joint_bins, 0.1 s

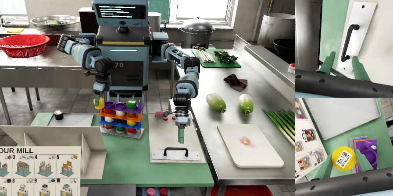R joints 129 12 -113 70 -70 90 -29, 562 -115 1078, -1 -19 -98, -99 16 -2, 55. L joints 105 35 -103 60 80 -48 -60, 721 312 941, 52 -2 -85, -85 4 -52, 44. Torso joints 471. Base. Camera 1737 84 1733, -88 4 -47, 4 100 3

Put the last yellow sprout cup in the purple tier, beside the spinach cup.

130 121 131 132 125 129 115 113 128 128 128 128 128 128 128 102 128 128 128 128
